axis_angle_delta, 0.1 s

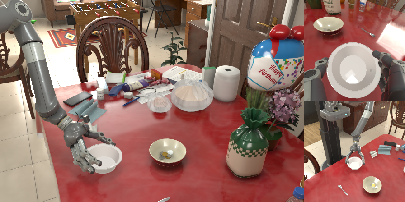R 530 -131 70, 54 -59 -60, -71 -70 5, 142, tips 0 -85 176, 30 61 178, 0 81 179, -30 62 179. Camera 338 -1009 839, 37 78 -51, 91 -42 1

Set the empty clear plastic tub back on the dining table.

position: -0.2 0.0 -1.6; rotation: -0.19 0.98 -0.02 0.2; gripper: 12.8; thumb: 0.0 0.6 0.2; index: 0.0 0.0 0.0; middle: 0.0 -1.0 0.2; ring: 0.0 -0.1 0.0
